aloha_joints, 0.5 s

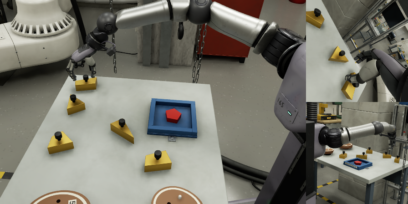R joints 110 42 50 52 -60 -42 -2, 674 -325 102, 0 0 -100, 100 6 0, 48, tips 13 9 105, 20 70 105, 5 70 105, -8 34 56. Torso joints 767. Base. Camera 596 491 637, -16 -76 -63, -98 18 4
[1.924, 0.727, 0.865, 0.908, -1.051, -0.740, -0.036, 0.60, 0.013, 0.009, 0.105, 0.020, 0.070, 0.105, 0.005, 0.070, 0.105, -0.008, 0.034, 0.056, 0.767, 0.000, 0.000, 0.000]

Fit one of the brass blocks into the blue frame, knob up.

[1.858, 0.740, 0.807, 0.784, -1.107, -0.700, 0.156, 0.60, 0.013, 0.009, 0.105, 0.020, 0.070, 0.105, 0.005, 0.070, 0.105, -0.008, 0.034, 0.056, 0.766, 0.000, 0.000, 0.000]
